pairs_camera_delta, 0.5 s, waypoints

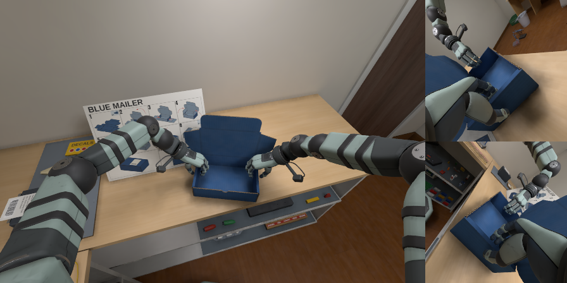R 163 124 721, -5 65 76, -99 -14 5, 22, tips 13 22 104, 17 57 105, 4 57 105, -11 57 102. L -59 120 753, 5 66 75, -100 -2 9, 22, tips 12 -22 105, 18 -56 105, 3 -57 105, -11 -57 102. Base. Head 6 49. Camera 1512, 0 -66 -75

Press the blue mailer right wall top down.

R: position x=+14 y=-9 z=-28 rotation rx=-0.5 ry=+2.1 rz=-1.8 thumb thumb_x=+0 thumb_y=+0 thumb_z=+0 index index_x=+0 index_y=+0 index_z=+0 middle middle_x=+0 middle_y=+0 middle_z=+0 ring ring_x=+0 ring_y=+0 ring_z=+0 | L: position x=+0 y=+0 z=-1 grip=-1 thumb thumb_x=+0 thumb_y=+0 thumb_z=+0 index index_x=+0 index_y=+0 index_z=+0 middle middle_x=+0 middle_y=+0 middle_z=+0 ring ring_x=+0 ring_y=+0 ring_z=+0 | base forward=+0 left=+0 turn_left=+0.0
